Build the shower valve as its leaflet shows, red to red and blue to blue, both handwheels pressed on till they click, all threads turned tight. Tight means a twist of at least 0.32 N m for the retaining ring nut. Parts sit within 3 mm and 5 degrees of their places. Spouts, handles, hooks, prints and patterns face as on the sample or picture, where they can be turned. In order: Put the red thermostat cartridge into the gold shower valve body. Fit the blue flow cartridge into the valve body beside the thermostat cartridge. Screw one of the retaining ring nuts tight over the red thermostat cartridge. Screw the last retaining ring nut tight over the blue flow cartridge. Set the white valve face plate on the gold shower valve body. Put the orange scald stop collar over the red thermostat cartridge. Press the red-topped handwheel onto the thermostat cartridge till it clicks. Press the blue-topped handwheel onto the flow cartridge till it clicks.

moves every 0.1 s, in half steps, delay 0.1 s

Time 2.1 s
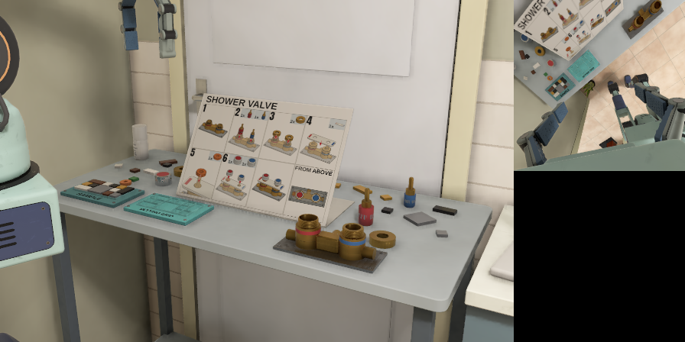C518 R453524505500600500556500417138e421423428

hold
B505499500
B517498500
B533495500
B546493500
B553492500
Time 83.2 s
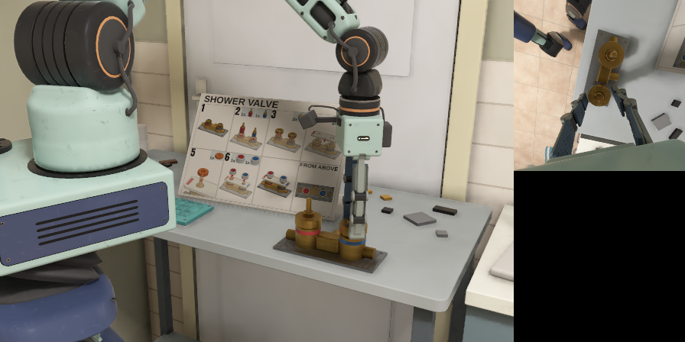C518 R540589473500600499480501598056e478462497

R500498500500390500500
R500498500500392500500e513474471
R500500500500388500500
R500500500500388500500
R499500499500390500500
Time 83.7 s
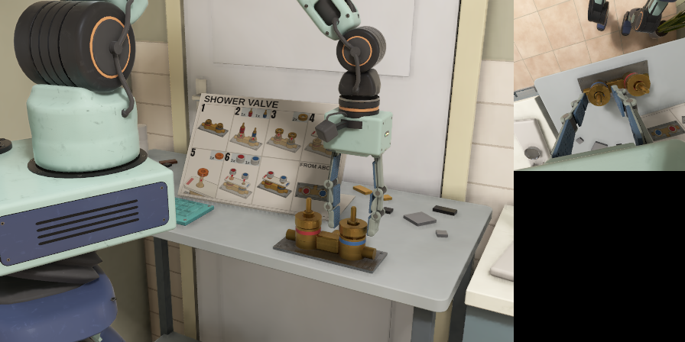C518 R540589473500600499405500532056e482454488

R499500499500390500500
R500500500500390500500
R500500500500390500500e518482465
R500500500500392500500
R501498501500392500500
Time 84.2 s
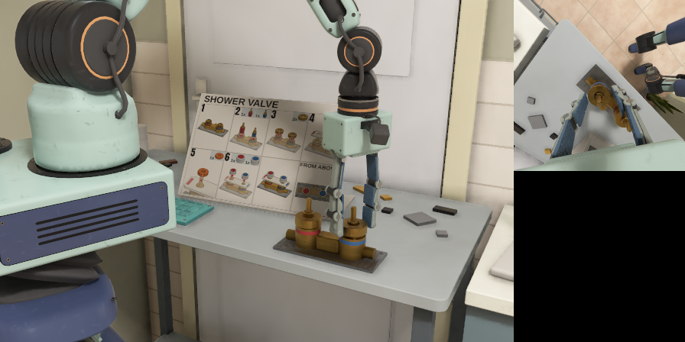C518 R540589472501600499424500435056e487448478

R500498500501392501500
R500500500501390501500
R500500500500390500500
R500500500500392500500
R500500500500392500500
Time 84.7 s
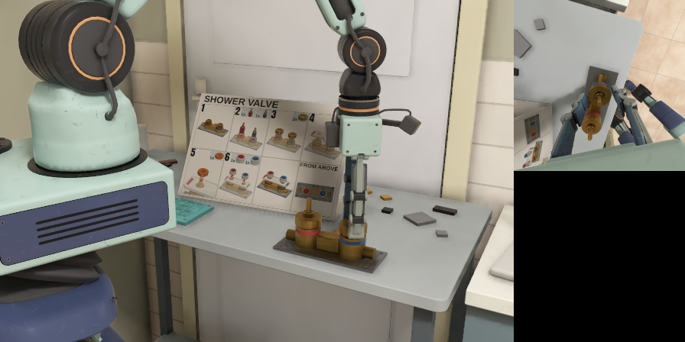C518 R539589472500600500517500401056e492445467

R501500499500392500500
R500500500500392500500e513496471
R500500500500390500500
R500500500500390500500
R500500500500392500500
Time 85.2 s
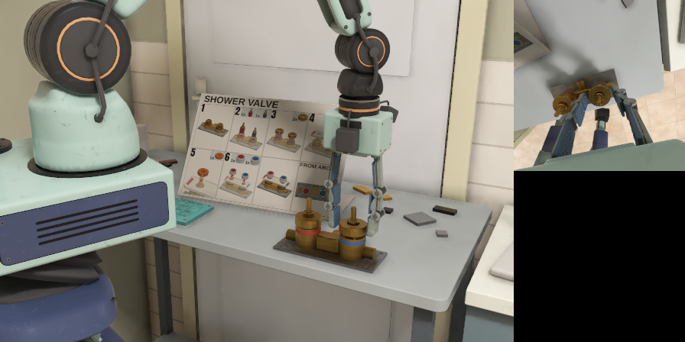C518 R540589472500600500593500464056e496444458

R500500500500392500500
R500500500500392500500
R499500499500390500500
R499500499500388500500
R500500500500392500500
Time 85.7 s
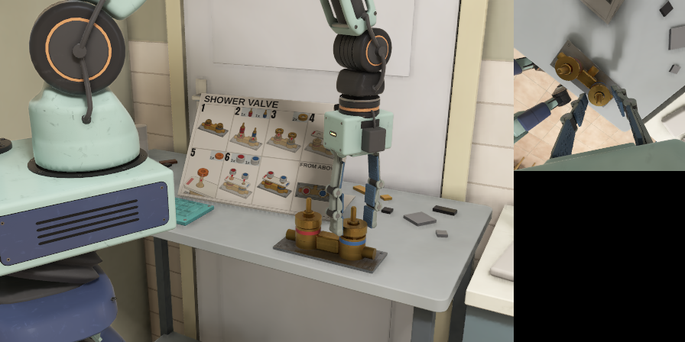C518 R539589472499600499579501562056e501444448

R500500500500392500500
R500500500500392500500
R500500500500392500500e514508470
R500500500500390500500
R497502500500392500500
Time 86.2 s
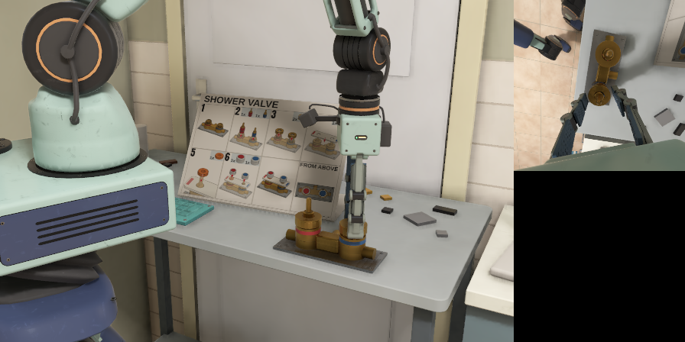C518 R540589472500600499487501599056e505446439

R499502499500392503500
R500500500501398501500e525522444
R500500500500436500500
R500500500e508508483
hold
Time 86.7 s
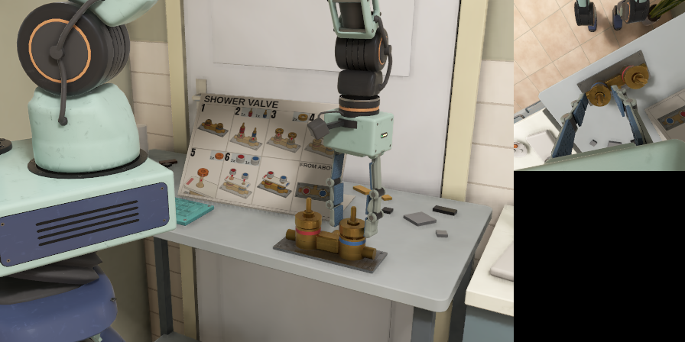C518 R539589472499600499426500568056e509449429

R501500499500502500484
hold
hold
hold
hold
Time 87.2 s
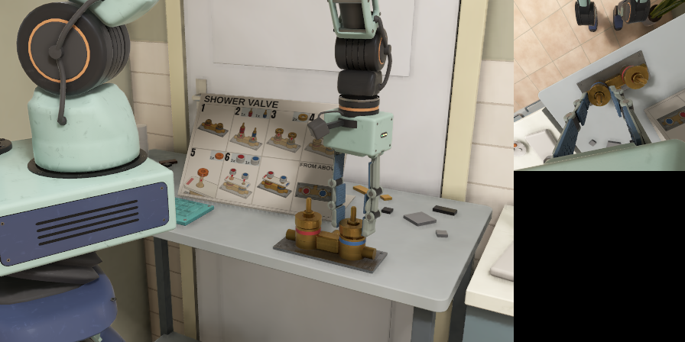C518 R539589472499600499427500568046e509449429

hold
hold
hold
R500500500500546500500e501500499
R500500500500590500500
R500500500500608500500
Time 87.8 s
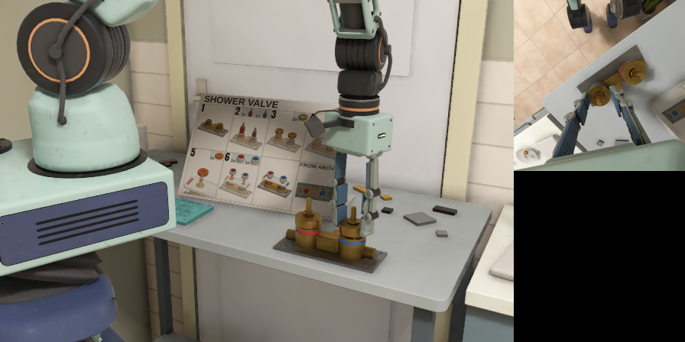C518 R539589472499600499453501588046e509449430

R500500500500610500500
R500500500500610500500
R500500500500610500500
R500500500500610500500
R500500500500608500500
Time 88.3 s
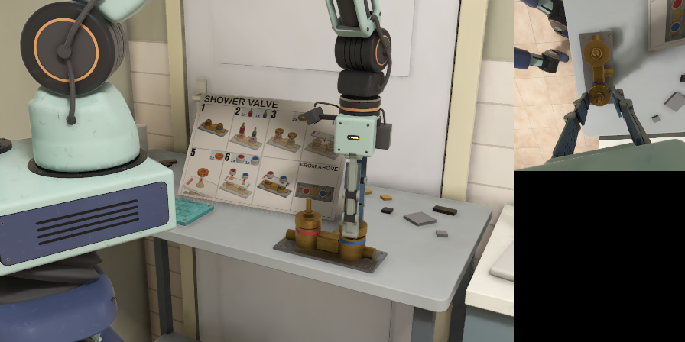C518 R539589472499600499552501585046e505446439

R500500500500608500500
R500500500500610500500
R500500500499608499500
R500500500499610499500
R500500500500608500500
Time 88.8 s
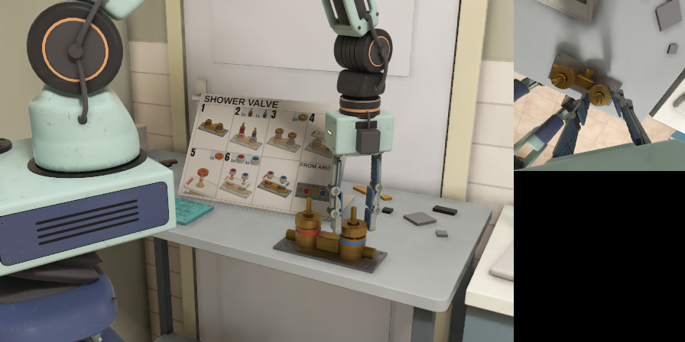C518 R540589472499600500600501500046e501444449

R500500500500608500500
R500500500500610500500
R500500500500610500500
R500500500499610501500
R500500500499608501500
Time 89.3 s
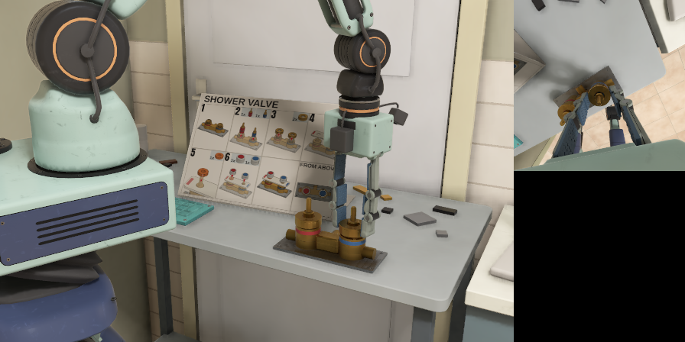C518 R540589472500600500551500414046e496444458

R500500500500608500500
R500500500500610500500
R500500500500610500500
R500500500500608500500
R500500500500610500500
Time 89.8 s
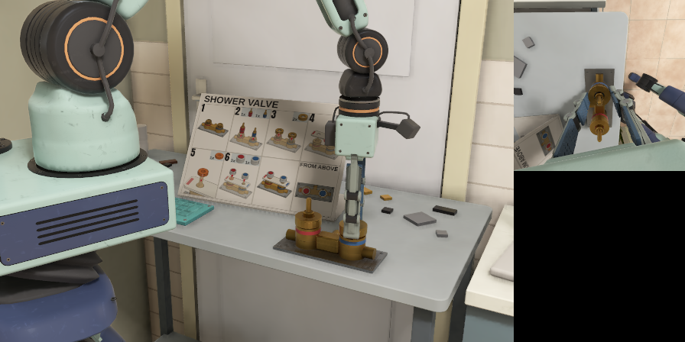C518 R540589472500600500453500412046e492445467

R500500500500610500500
R500500500500608500500e476516546
R500500500500608500500
R500500500497608500500
R500500500499610501500
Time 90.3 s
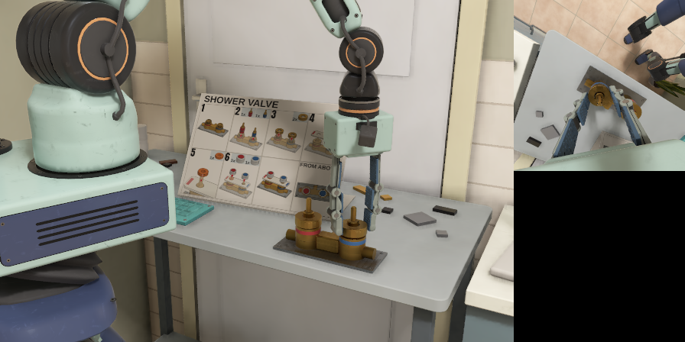C518 R540589472500600500400500494046e486449479

R500500500500610500500
R500500500500610500500
R500500500499610501500
R500500500499608501500
R500500500500608500500
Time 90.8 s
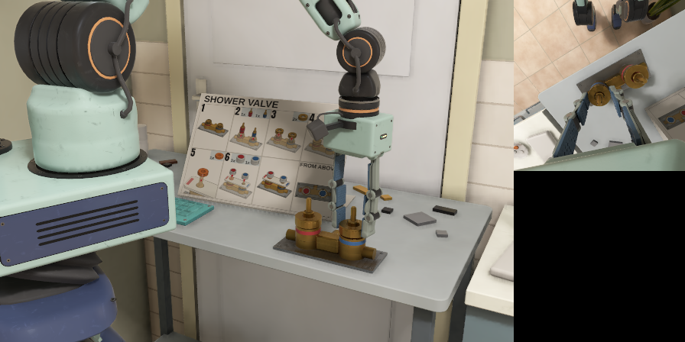C518 R540589472500600499444500583046e481455489

R500500500500610500500e479534543
R500500500500608500500
R500500500500602500510
R501500501500566500500
R500500500
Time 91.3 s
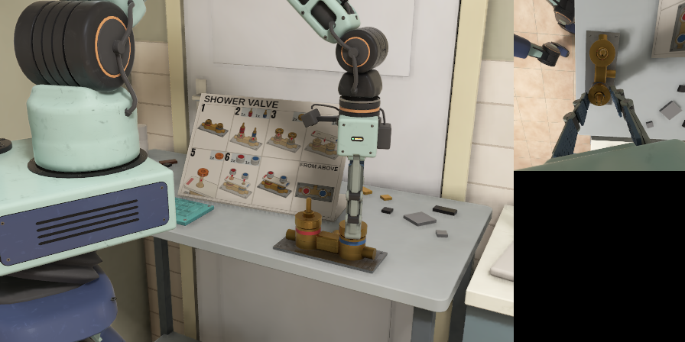C518 R540589473500600500529500596056e477462497

R500500497500502500500
R499500499500500500500
hold
hold
hold
R501500499500458500500
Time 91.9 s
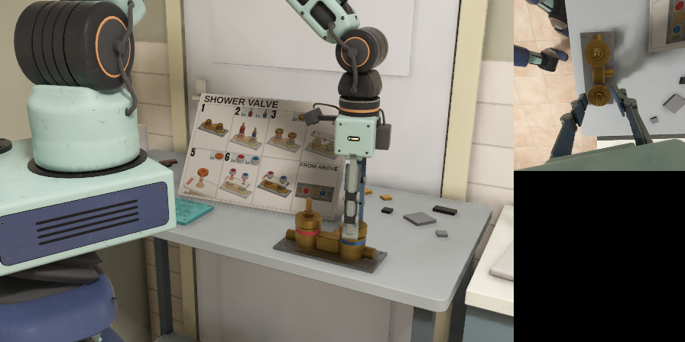C518 R540589473500600500530500595056e477462497

R500500500500414500500
R500500500500398500500e512478475
R500500500500398500500
R500500500500400500500
R500500500500398500500
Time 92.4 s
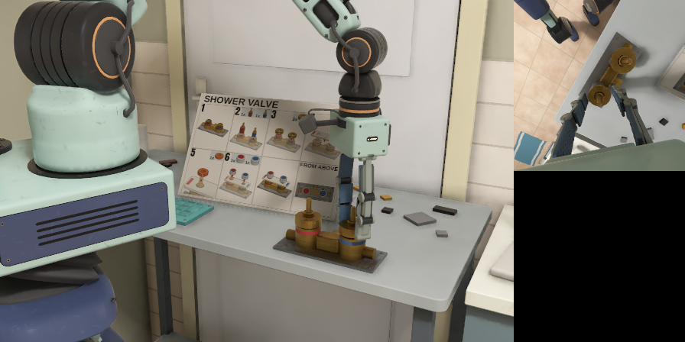C518 R540589473500600499454500589056e481457491

R500500500500398500500
R500498500500398500500
R500498500500398500500
R500500500500400500500
R500500500500400500500
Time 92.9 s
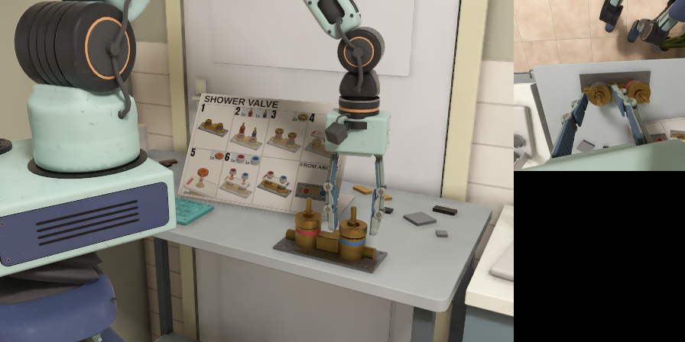C518 R540589472500600499401500514056e485450481

R500500500500398500500
R500500500500400500500
R499500499501400501500
R500500500501400501500e516490468
R500500500500398500500
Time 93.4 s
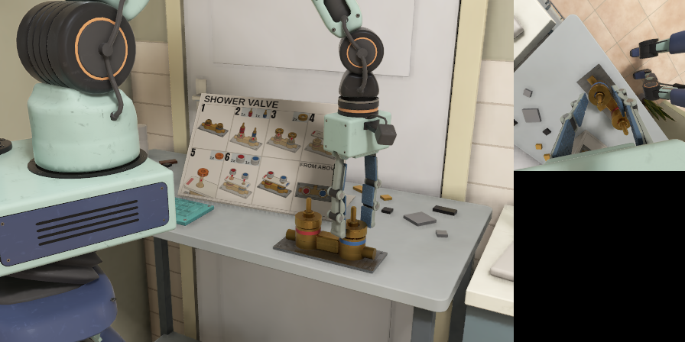C518 R540589472500600500431500428056e490447471

R500500500500398500500
R500500500500400500500
R500500500500398500500
R500500500500398500500
R500500500500400500500
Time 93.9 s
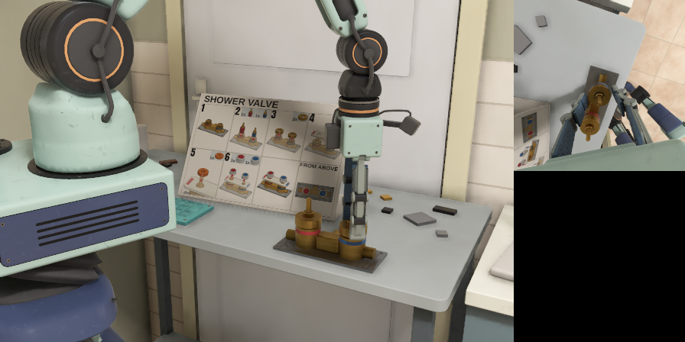C518 R540590472500600500520500402056e494445463

R500500500500406500500
R500500500500440500500
hold
hold
R500500500500502500483
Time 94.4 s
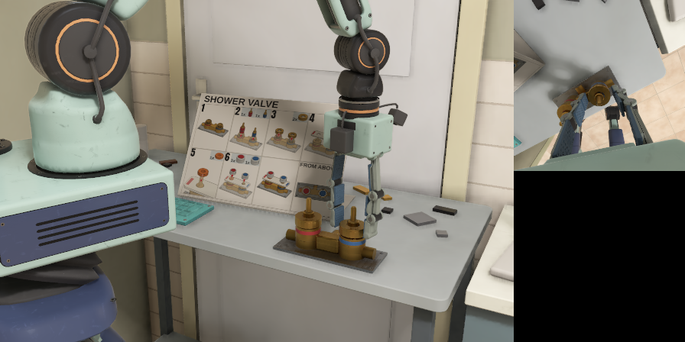C518 R540590472500600500568500427056e496444458

hold
hold
hold
hold
hold
